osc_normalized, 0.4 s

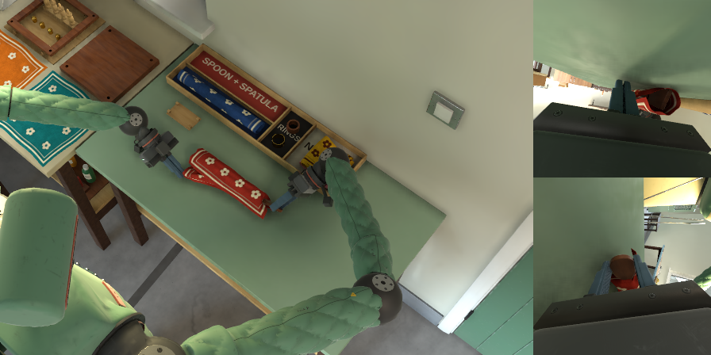R 690 -51 40, -82 32 -48, -52 -2 86, 39. L 601 248 18, 0 -83 -55, 100 0 0, 2. Base. Camera 16 -562 1809, 36 30 -88, 64 -77 0

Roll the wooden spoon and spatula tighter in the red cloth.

[0.003, -0.006, -0.001, 0.009, 0.001, -0.108, 0.45, -0.058, -0.006, 0.004, 0.000, 0.000, 0.000, 1.00, 0.000, 0.000, 0.000]
